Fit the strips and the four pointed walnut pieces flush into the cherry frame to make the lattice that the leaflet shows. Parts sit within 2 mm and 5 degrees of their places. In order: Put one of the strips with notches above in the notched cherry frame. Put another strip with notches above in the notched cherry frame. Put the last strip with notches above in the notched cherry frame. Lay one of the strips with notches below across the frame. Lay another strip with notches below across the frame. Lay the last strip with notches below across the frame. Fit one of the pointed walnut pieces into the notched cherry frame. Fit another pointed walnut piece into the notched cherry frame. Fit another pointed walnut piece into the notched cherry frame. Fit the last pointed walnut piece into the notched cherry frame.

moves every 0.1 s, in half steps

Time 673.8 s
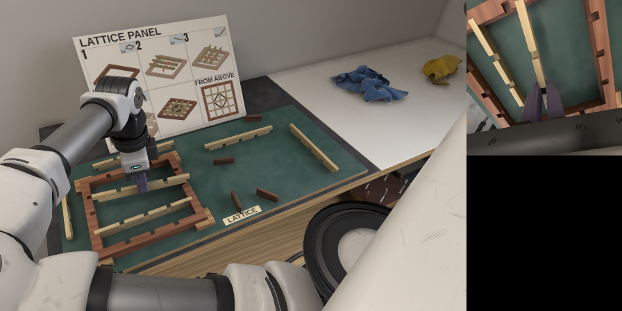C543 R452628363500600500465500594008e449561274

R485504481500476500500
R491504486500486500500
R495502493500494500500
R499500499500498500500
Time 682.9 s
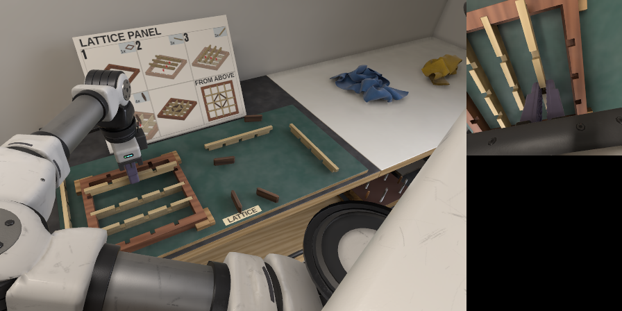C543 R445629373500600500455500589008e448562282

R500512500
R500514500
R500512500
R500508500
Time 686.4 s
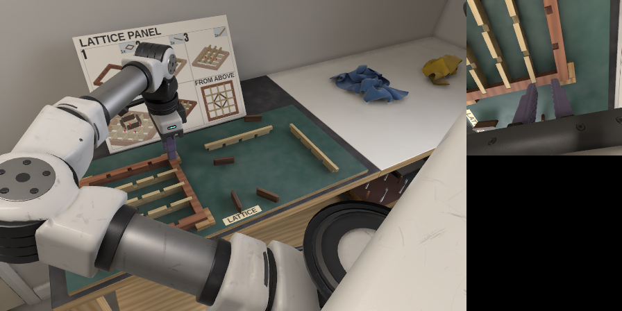C543 R467623390500600500455500589022e449562301

R587508568500502500500
R587512568
R582514567
R577514561
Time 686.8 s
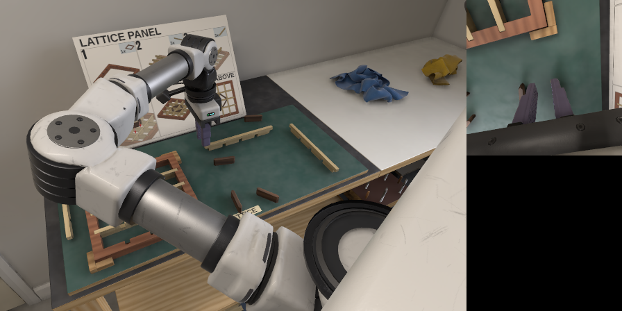C543 R485625404500600500456500590022e454562320

R565512551
R546508536
R527504521
hold
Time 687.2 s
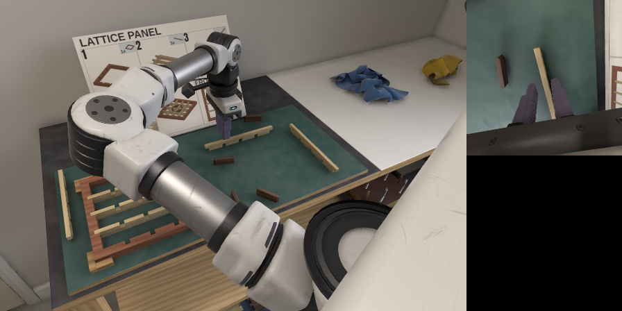C543 R496627413500600500456500590022e459563330

hold
R500500500500502500500
R500500500
hold
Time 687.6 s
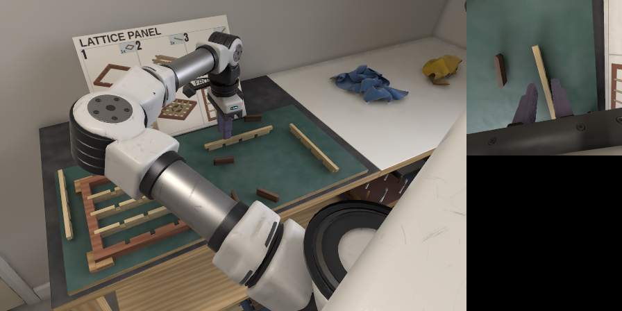C543 R496627413500600500457500590022e459563330

hold
R513508506
R525518512
R523522510
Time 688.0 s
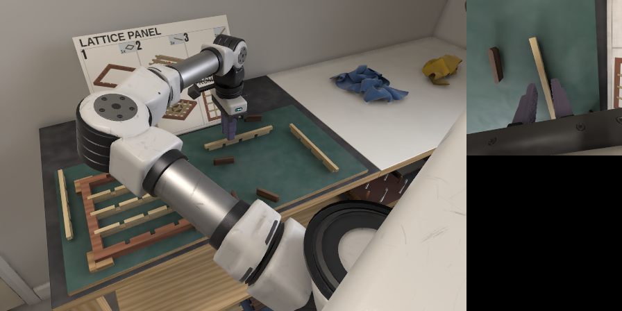C543 R499629414500600500457500590022e460564333

R513522506
R507524504
R501526501
R500518500
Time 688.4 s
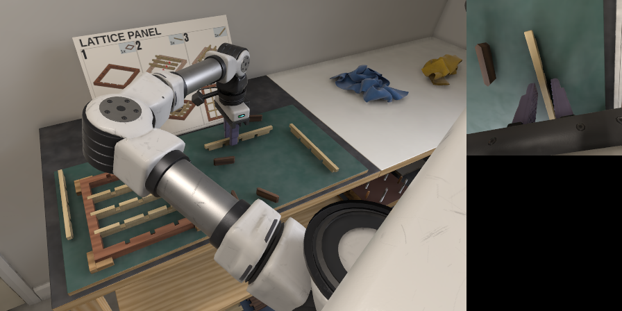C543 R500635415500600500457500590022e460567334

hold
hold
R500500500500500500478
hold
hold
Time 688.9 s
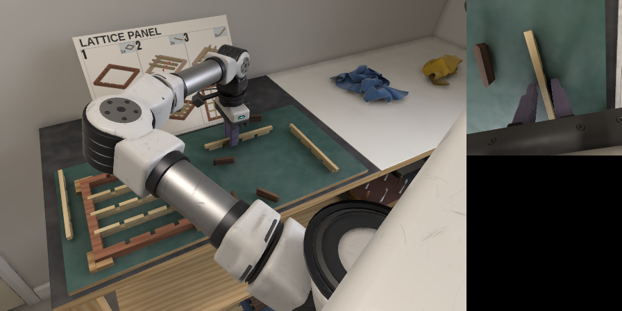C543 R500635415500600500457500590015e460567335

hold
hold
hold
R500498500
R500488500
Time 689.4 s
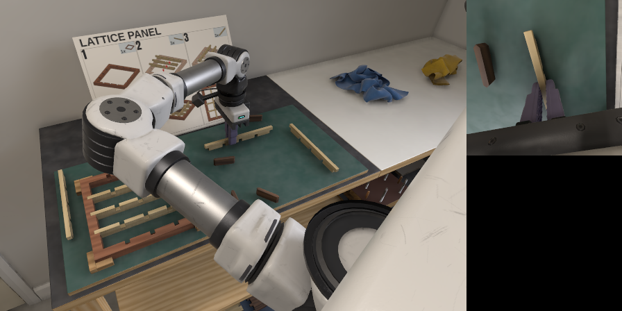C543 R500635415500600500457500590008e460567335

R500476500
R500464500
R499458499
R491466492500506500500
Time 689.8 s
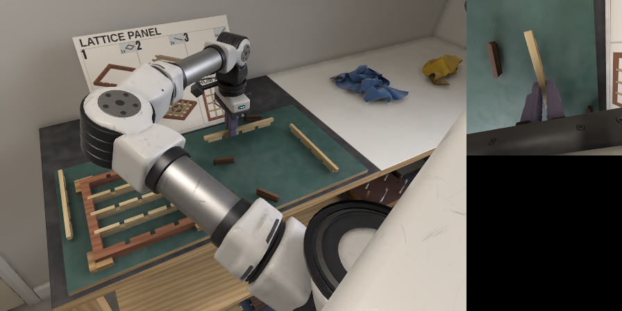C543 R500628415500600500457500590008e461563334

R479476484500514500500
R468482473500522500500
R457484464500530500500e474504455
R448488456500536500500
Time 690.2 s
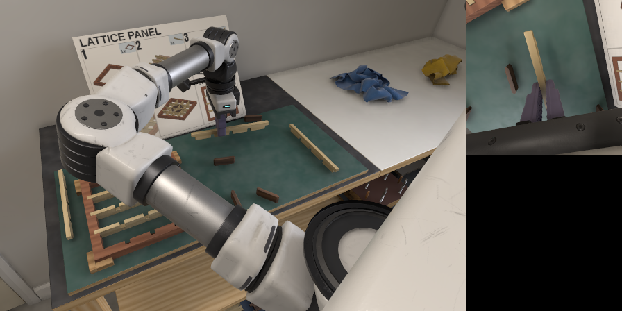C543 R492623408499600501475499597008e457562327

R445494453500538500500
R444496455500538500500
R444498455500538500500
R443500453499538499500
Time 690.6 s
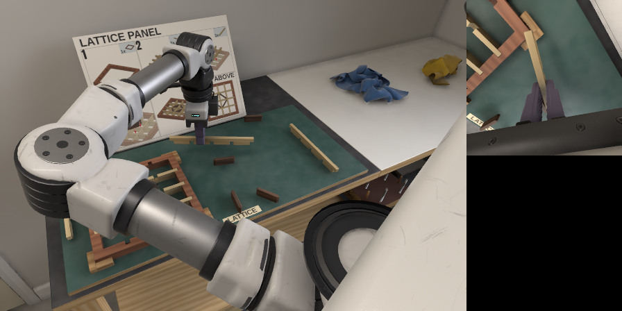C543 R482623399500600501500499600008e451564314

R443502453499538499500
R445504453500538500500
R445506453499540501500
R444506452499540501500
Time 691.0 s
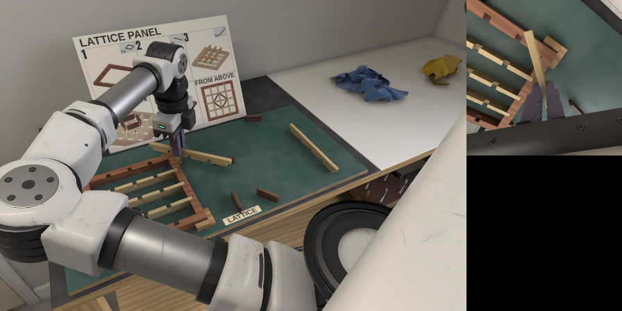C543 R469623389500600500529500596008e447567301

R444508452500538500500
R443508453500538500500
R444508455500538500500e492522447
R444508455500538500500e493524448
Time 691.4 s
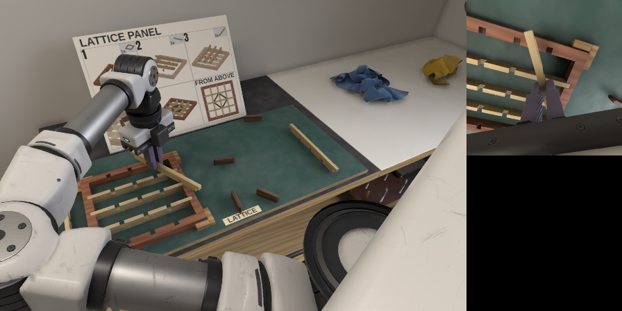C543 R456625378500600500559500581008e445571289

R444510452500540500500
R444510452499540501500
R445510453499538501500
R447508457500536500500
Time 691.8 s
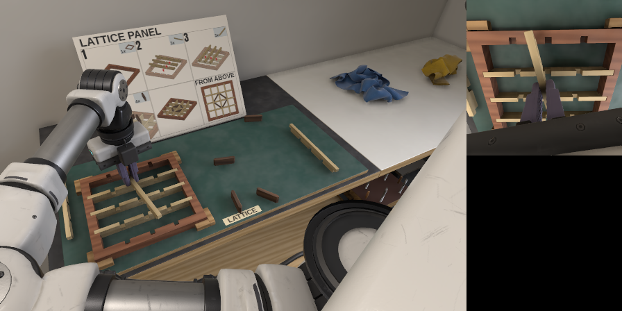C543 R445627369500600500578500563008e445574278

R453508460500532500500
R465506471500524500500
R476504481500516500500
R490502491499510501500
